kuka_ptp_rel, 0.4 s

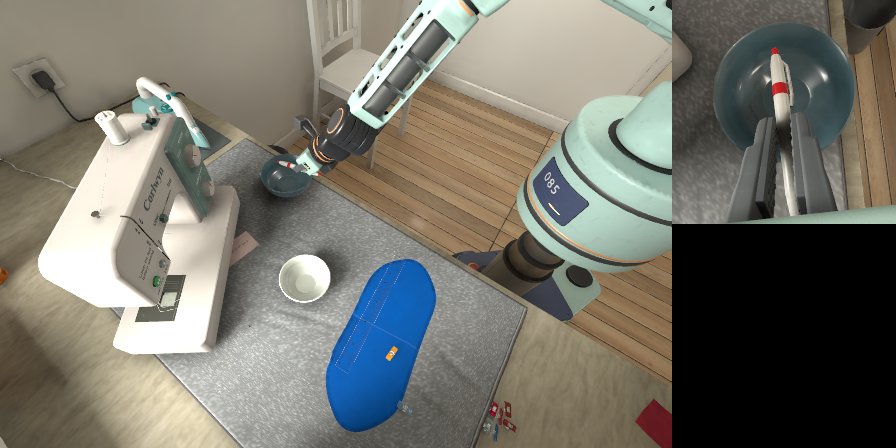R joints 15 65 12 82 83 -27 115, 760 -164 94, 48 -39 -79, -63 -78 0, 10. Torso joints 206. Camera 755 386 658, -10 -55 -83, -99 14 3

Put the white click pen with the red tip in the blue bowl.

PTP_REL {A1 0.57, A2 0.54, A3 0.63, A4 -1.12, A5 2.90, A6 0.18, A7 -3.57}
GRIP(8.0)
